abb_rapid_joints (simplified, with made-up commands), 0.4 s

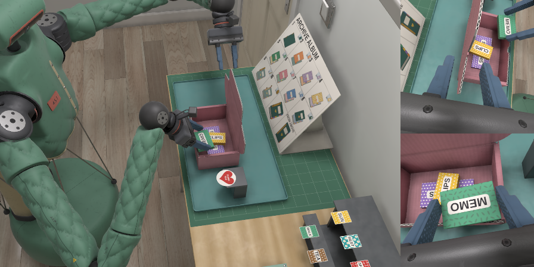R joints 56 46 -34 134 -124 96 41, 685 -184 109, 66 25 -71, 36 -93 0, 74. L joints 91 41 -65 106 -75 69 -10, 753 24 235, 16 -69 -71, -97 -22 -1, 36. Torso joints 445. Base. Camera 742 -1093 1217, -5 64 -77, 100 7 0
T_ROB_R: MoveAbsJ [55.9,45.6,-34.1,133.5,-124.4,96.3,41.4], v10, fine, tool0;
T_ROB_R: g_MoveTo 74.1;
T_ROB_L: MoveAbsJ [91.0,41.1,-65.0,106.4,-74.8,69.5,-10.0], v10, fine, tool0;
T_ROB_L: g_MoveTo 35.7;
Set_torso [444.8];
Set_base [0.0,0.0,0.0];

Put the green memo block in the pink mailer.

T_ROB_R: MoveAbsJ [58.6,40.0,-38.1,132.7,-127.1,98.2,43.1], v150, fine, tool0;
T_ROB_R: g_MoveTo 70.3;
T_ROB_L: MoveAbsJ [91.0,41.1,-65.0,106.5,-74.8,69.4,-9.9], v10, fine, tool0;
